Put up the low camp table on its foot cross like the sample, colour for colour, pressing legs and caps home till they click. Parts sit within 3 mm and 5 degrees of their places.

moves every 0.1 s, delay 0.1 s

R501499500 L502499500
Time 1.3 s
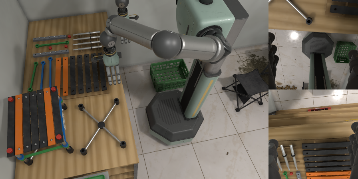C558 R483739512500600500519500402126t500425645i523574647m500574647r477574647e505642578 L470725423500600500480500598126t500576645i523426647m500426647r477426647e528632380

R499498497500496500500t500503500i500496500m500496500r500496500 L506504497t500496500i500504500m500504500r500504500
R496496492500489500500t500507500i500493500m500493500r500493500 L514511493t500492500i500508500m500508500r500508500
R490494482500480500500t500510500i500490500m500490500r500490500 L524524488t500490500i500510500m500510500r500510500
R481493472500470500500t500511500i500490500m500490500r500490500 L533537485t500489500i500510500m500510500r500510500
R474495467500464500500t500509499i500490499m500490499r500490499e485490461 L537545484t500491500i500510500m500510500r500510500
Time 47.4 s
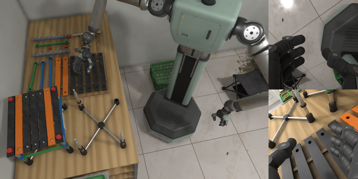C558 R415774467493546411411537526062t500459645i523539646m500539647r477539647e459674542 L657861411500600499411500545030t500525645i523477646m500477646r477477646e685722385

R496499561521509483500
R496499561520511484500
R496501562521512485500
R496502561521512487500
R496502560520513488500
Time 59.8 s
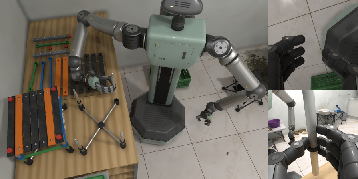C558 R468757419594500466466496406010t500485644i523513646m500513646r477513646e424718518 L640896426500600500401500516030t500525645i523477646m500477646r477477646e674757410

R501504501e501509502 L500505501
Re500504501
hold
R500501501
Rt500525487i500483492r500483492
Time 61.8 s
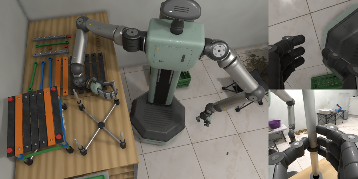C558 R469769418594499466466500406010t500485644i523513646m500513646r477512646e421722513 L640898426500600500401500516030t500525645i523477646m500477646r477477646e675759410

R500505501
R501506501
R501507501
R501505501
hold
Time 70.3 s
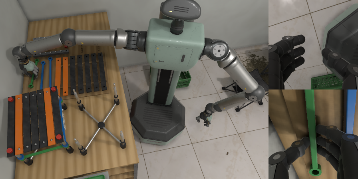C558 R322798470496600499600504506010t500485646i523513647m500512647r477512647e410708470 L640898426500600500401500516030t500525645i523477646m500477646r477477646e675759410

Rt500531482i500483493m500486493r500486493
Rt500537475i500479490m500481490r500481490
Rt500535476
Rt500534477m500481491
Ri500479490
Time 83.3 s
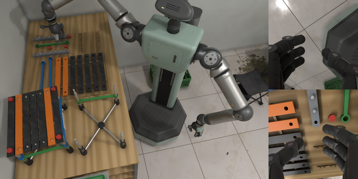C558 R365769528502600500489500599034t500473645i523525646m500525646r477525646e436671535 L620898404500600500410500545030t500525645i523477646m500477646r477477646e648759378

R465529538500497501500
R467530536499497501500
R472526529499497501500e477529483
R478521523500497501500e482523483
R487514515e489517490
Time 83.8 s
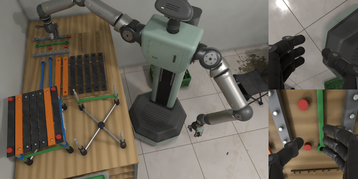C558 R348784546502600499484501599034t500473645i523525646m500525646r477525646e422687526 L620898404500600499410500545030t500525645i523477646m500477646r477477646e648759378

R493509508e494513496
R497503504
hold
hold
hold
hold
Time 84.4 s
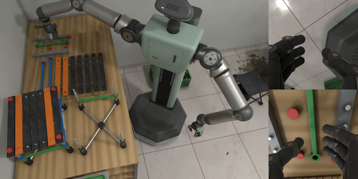C558 R346787548501600499483501599034t500473645i523525646m500525646r477525646e420691525 L620898404500600500410500545030t500525645i523477646m500477646r477477646e648759378

R502499500
R503498500
hold
hold
hold
R501512500t500502500i500499501m500499501r500499501
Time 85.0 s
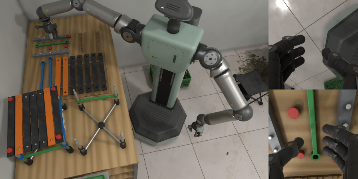C558 R346787548501600499483501599034t500473645i523525646m500525646r477525646e421690525 L620898404500600500410500545030t500525645i523477646m500477646r477477646e648759378

R500524500t500506500i500496501m500496501r500496501
R500525500i500496500r500496500
R500517501t500505500i500494500m500494500r500494500
R502511501t500508498i500495499m500495499r500495499e499504500
R502506500t500502500i500499500m500498500r500499500
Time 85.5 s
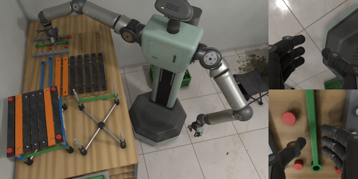C558 R346797548501600499483501599024t500479645i523520647m500520647r477520647e419696525 L620898404500600499410500545030t500525645i523477646m500477646r477477646e648759378

R502502500i500499500m500499500r500499500
hold
hold
Rt500499500
Rt500502500i500498500m500497500r500498500
Rt500505500i500495500m500494500r500495500
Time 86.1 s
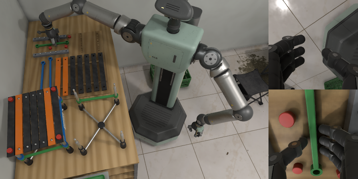C558 R346798548501600499483501599020t500481645i523518647m500518647r477518647e419697525 L620898404500600499410500545030t500525645i523477646m500477646r477477646e648759378

Ri500495500
Rt500505500i500495500m500494500r500495500
Rt500505500i500495500m500494500r500495500
Rt500505500i500495500m500494500r500495500
R501500500t500500499i500494500m500499499r500495500
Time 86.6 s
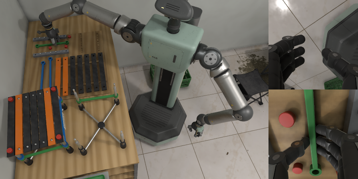C558 R346798548501600499483501599009t500485646i523512647m500512648r477512647e419696525 L620898404500600500410500545030t500525645i523477646m500477646r477477646e648759378

Rt500508496i500496498m500495497r500496498
Rt500523488i500489495m500487494r500489495
Rt500535478i500483491m500481491r500483491
Rt500537476i500482491m500480491r500481491
Rt500535476m500480490
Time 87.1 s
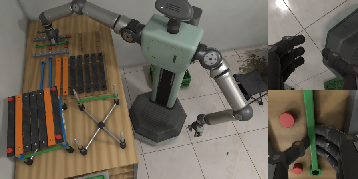C558 R346798547501600499483501599006t500487644i523511646m500510646r477510646e419697525 L620898404500600500410500545030t500525645i523477646m500477646r477477646e648759378

R501500501t500535477i500481491r500481491
Rt500534477m500479490
hold
hold
R501488501
R501475500500501500500
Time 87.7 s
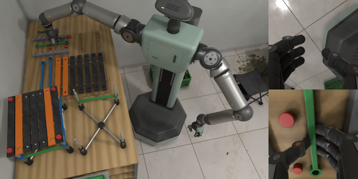C558 R346797548501600499483501599005t500488644i523511646m500511646r477511646e419696525 L620898404500600499410500545030t500525645i523477646m500477646r477477646e648759378

R501457499500508500500
R501445497500516500500
R502438494500525500500
R505442489500531499500
R508443485501534499500
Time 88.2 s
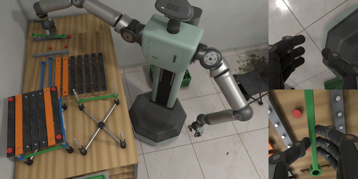C558 R347769545502600499519500598005t500488644i523511646m500511646r477511646e423681522 L620898404500600499410500545030t500525645i523477646m500477646r477477646e648759378

R512448482501532499500
R514458483501528499500
R513470485501523499500e506486494
R510484490500516499500e503494498
R506493494500510499500e503497499
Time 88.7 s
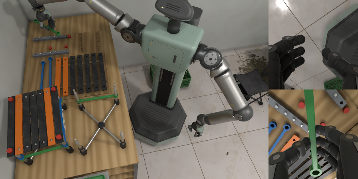C558 R352750537503600500562498579005t500488644i523511646m500511646r477511646e427670518 L620898404500600500410500545030t500525645i523477646m500477646r477477646e648759378

R504498498e501499499
hold
Rt500533478i500480490r500480490
hold
R501498501
R501494500e500496500 L501495500e500495500
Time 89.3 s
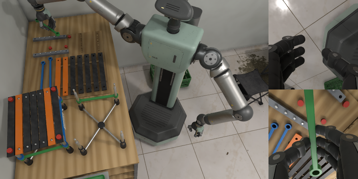C558 R353750536504600500564497576005t500488644i523511646m500511646r477511646e427670518 L620898404500600499410500545030t500525645i523477646m500477646r477477646e648759378

R502486500e501487501 L501487500e500488500
R502478501e501480501 L501480500e500480500
R502474501e500477499 L501476500e501476500
R501472500e500476498 L500473500e502474499
R501473500e500477498 L500474500e502475499
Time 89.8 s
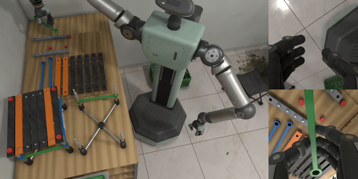C558 R353740536504600500564497577005t500488644i523511646m500511646r477511646e427659518 L620888404500600499410500545030t500525645i523477646m500477646r477477646e649748378

R501476501e500478500 L500477500e500478500
R501482501e500480503 L501483500e497482500
R502490501e500487503 L500491501e496490500
hold
R501499500
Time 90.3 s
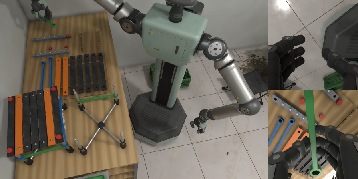C558 R353732536504600500564497577005t500488644i523511646m500511646r477511646e427651518 L620879404500600499411500545030t500525645i523477646m500477646r477477646e648741378

hold
hold
hold
B499502505
L501500500 B497506516
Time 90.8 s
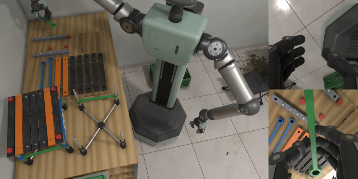C558 R352732536504600500564497577005t500488644i523511646m500511646r477511646e427651517 L620879404500600499410500545030t500525645i523477646m500477646r477477646e649740378

B495512531
B493517545
B490521557
Rt500533479i500479489r500480489 B489524565
B488525570
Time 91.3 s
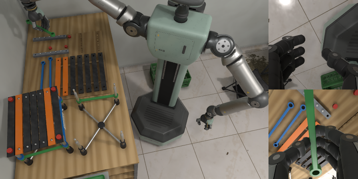C558 R355731503504600501551497586005t500488644i523511646m500511646r477511646e433651494 L640880415500600500405500530030t500525645i523477646m500477646r477477646e676740397

B487526572
B487526573
R502498502500500501500 B489524566
B490521561
B491517549
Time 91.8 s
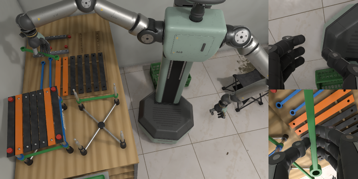C558 R371731451503600502527497596005t500488644i523511646m500511646r477511646e448651463 L669880439500600500400500504030t500525645i523477646m500477646r477477646e707740430

B494513536
B497508521
B499503509
B500504510
B501508523
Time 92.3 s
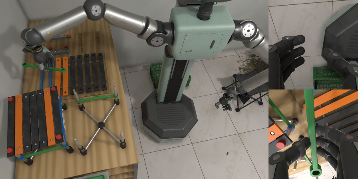C558 R380731432503600502518497598005t500488644i523511646m500511646r477511646e454651453 L678880450500600500400500494030t500525645i523477646m500477646r477477646e716740443

B502514538
B502519551
B502524560
B501526566
B501527571
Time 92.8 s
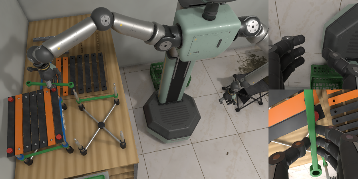C558 R402731397502600503500497600005t500488644i523511646m500511646r477511646e473651429 L692880466500600500403500477030t500525645i523477646m500477646r477477646e732740469

B501527574
B502526570
B502524564
B501521556
B501517546
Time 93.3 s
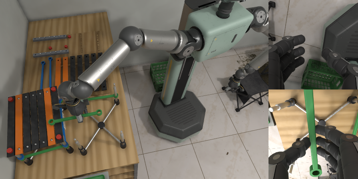C558 R444731354502600504475497597005t500488644i523511646m500511646r477511646e504651403 L706880495500600500412500453030t500525645i523477646m500477646r477477646e744740507

B501512533
B501507518
hold
Rt500532480i500479488
hold
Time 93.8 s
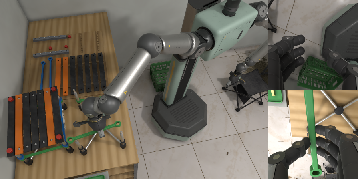C558 R460731342501600503466497594005t500488644i523511646m500511646r477511646e513651398 L709880505500600500416500445030t500525645i523477646m500477646r477477646e746740517

hold
hold
hold
R505500502500505500500
R508505503500510500500
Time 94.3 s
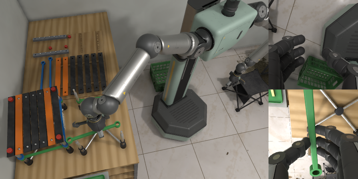C558 R460731342501600503467497594005t500488644i523511646m500511646r477511646e513651398 L709880505500600500416500445030t500525645i523477646m500477646r477477646e746740517

R508513503501511501500
R506518502501510501500
R504517502
R501511502500503500500
hold
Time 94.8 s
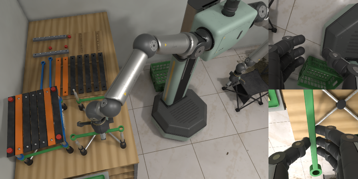C558 R463739342501600505482496598005t500488644i523511646m500511646r477511646e509654400 L709879505501600500416500446030t500525645i523477646m500477646r477477646e746740517

hold
hold
R501505501501499500500
R500511500502500501500
R500517500
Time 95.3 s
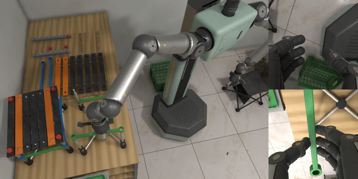C558 R463741343501600506483495598005t500488644i523511646m500511646r477511646e509655399 L709880505501600500416500445030t500525645i523477646m500477646r477477646e746740517

R500519501501500500500
R500519502
R500517502
R501513501
R501508501
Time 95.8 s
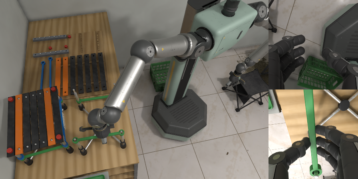C558 R463752342501600507483493598005t500488644i523511646m500511646r477511646e507660398 L709879505501600500416500446030t500525645i523477646m500477646r477477646e746740517

R500505501
R500504502
R500502502
hold
hold
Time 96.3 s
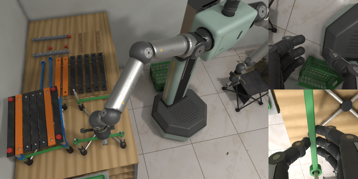C558 R463755342501600507483493598005t500488644i523511646m500511646r477511646e506662398 L709879505501600500416500445030t500525645i523477646m500477646r477477646e746740517

R501506501
R500515501
R500527501
R500535501
R501540501
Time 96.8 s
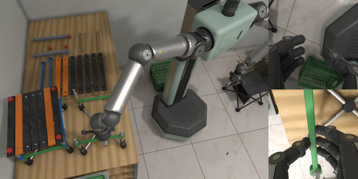C558 R463764342501600507483493598005t500488644i523511646m500511646r477511646e504668398 L709879505501600500416500445030t500525645i523477646m500477646r477477646e746740517

R500538502
R500525502
R501513501
R500502501
Rt500532481r500479489
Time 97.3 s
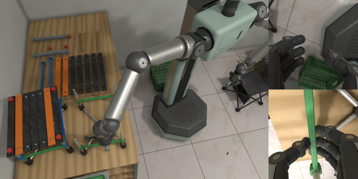C558 R464778342501600507483493598005t500488644i523511646m500511646r477511646e502674396 L709879505501600500416500445030t500525645i523477646m500477646r477477646e746740517

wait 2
Rt500517492i500489495m500489496r500489495
R500499501t500500499i500499500m500499500r500499500
Rt500499500i500501500m500501500r500501500
hold
Rt500500499i500501500m500501500r500501500
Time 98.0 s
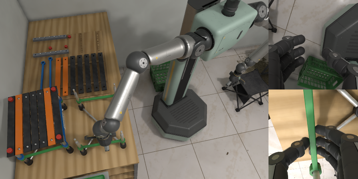C558 R464778342501600507483493598009t500485644i523512646m500512647r477512646e502674396 L709880505501600500416500446030t500525645i523477646m500477646r477477646e746740517

R501497502m500501500r500501500
R501487502t500496500i500505500m500505500r500505500
R500473502t500490501i500510500m500511500r500510500e501488505
R500453502t500487501i500512500m500512500r500511500
R501440502t500491501i500509500m500509500
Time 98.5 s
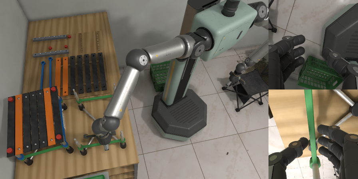C558 R463767342501600507483493598025t500478645i523520646m500521647r477520646e503669398 L709879505501600500416500445030t500525645i523477646m500477646r477477646e746740517

R501434502
R501436501
R501445501
R500457502
R499472504
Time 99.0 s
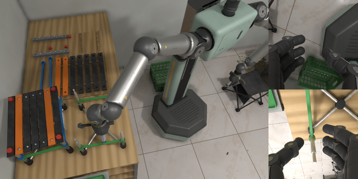C558 R463736342501600507483493598034t500474645i523525646m500525647r477525647e512653397 L709880505500600500416500445030t500525645i523477646m500477646r477477646e746740517

R498483504
R499492504
hold
hold
hold
B499497495
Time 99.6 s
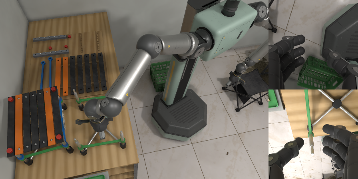C558 R463732343501600507483493598034t500474645i523525646m500525647r477525647e514651397 L709879505501600500416500445030t500525645i523477646m500477646r477477646e746740517

B497489482
B494477465
B490467450
B487461440
B487459436
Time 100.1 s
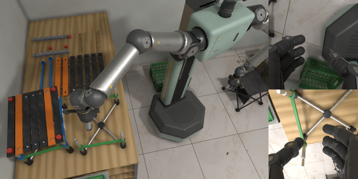C558 R437732359501600507495493600034t500474645i523525646m500525647r477525647e488651409 L700880491500600500410500456030t500525645i523477646m500477646r477477646e736740494

B488462441
B490469452
B493479466
B497490483
B500494489
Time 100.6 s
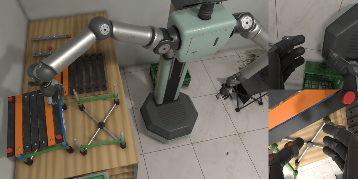C558 R398733389503600506513493599034t500474645i523525646m500525647r477525647e463650426 L681879472501600500404501472030t500525645i523477646m500477646r477477646e720741472

B501486477
B501473459
B501463445
B500458438
B499457438
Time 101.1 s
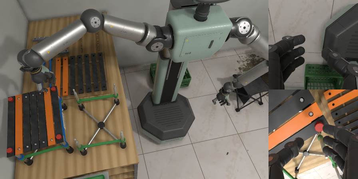C558 R376732411503600506526493596034t500474645i523525646m500525647r477525647e441652442 L668880455500600500401500486030t500525645i523477646m500477646r477477646e702740446

B500462445
B500471456
B500484473
hold
hold
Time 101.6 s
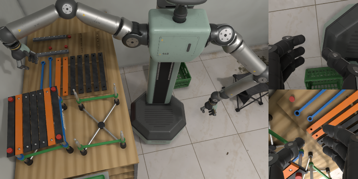C558 R350733443505600505541493591034t500474645i523525646m500525647r477525647e424650460 L646879439501600500400501502030t500525645i523477646m500477646r477477646e683741427

R503498500
hold
hold
hold
hold
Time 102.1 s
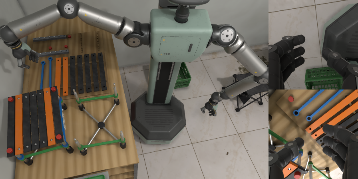C558 R352732442505600506541493591034t500474645i523525646m500525647r477525647e424651458 L647879439500600500400500502030t500525645i523477646m500477646r477477646e684740428

hold
hold
hold
R500505505500506501500
R499514510499513501500
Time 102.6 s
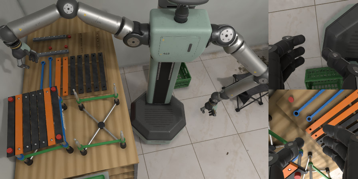C558 R352732442505600506542493590034t500474645i523525646m500525647r477525647e423652459 L647880439500600500400500502030t500525645i523477646m500477646r477477646e684740428

R498528515499522502500e493512523
R497541518499529503500
R495548519498532503500
R494549517498531502500
R492550517499531502500
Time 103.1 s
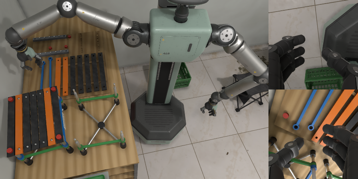C558 R349752450503600502579497561034t500474645i523525646m500525647r477525647e418664473 L647879439500600500400500502030t500525645i523477646m500477646r477477646e683740428

R490549517499529502500
R487549519499526502500
R485545519499521502500
R485537517499513502500
R487528514
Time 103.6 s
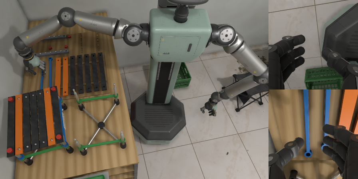C558 R342778459501600499598499519034t500474645i523525646m500525647r477525647e413683474 L647879439500600500400500502030t500525645i523477646m500477646r477477646e683740428

R491517510
R495510506
hold
hold
hold
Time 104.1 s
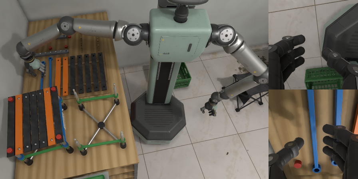C558 R339786462500600499599500517034t500474645i523525646m500525647r477525647e412688471 L647879439500600500400500502030t500525645i523477646m500477646r477477646e683740428

R501499501
R501502501t500502500i500499500m500497500r500498500
R501513501t500505500i500495500m500494500r500495500
R501523501
R501523501t500505500i500495500m500495500r500495500
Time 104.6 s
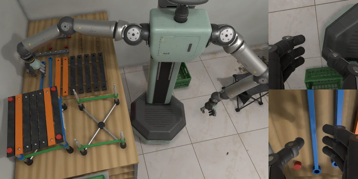C558 R339790462500600499598500517029t500476645i523523646m500522647r477522647e412691470 L647880439500600500400500502030t500525645i523477646m500477646r477477646e683740428

R501518501t500503499i500499500m500498499r500499500
R501511501500500500500t500510497i500495499m500494498r500495499
R501506501t500501500i500500501m500499500r500499500
R501502501t500506498i500497499m500497499r500497499
R501500501t500497502i500500501m500502501r500501501
